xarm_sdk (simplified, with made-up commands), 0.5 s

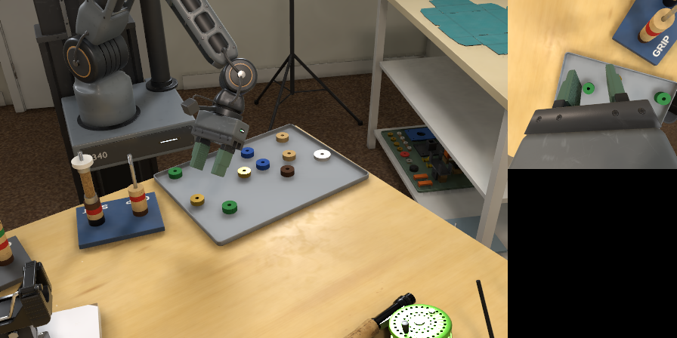R 469 141 119, 39 -52 -76, -80 -60 0, 42. Base. Camera 1396 -92 729, -79 28 -55, 36 93 -4
arm.set_servo_cartesian([468.9, 141.5, 119.4, 179.9, -40.7, -53.0])
arm.set_gripper_position(379)
base.move(0.0, 0.0, 0.0)

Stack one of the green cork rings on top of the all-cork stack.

arm.set_servo_cartesian([479.1, 172.3, 67.7, 180.2, -40.5, -53.0])
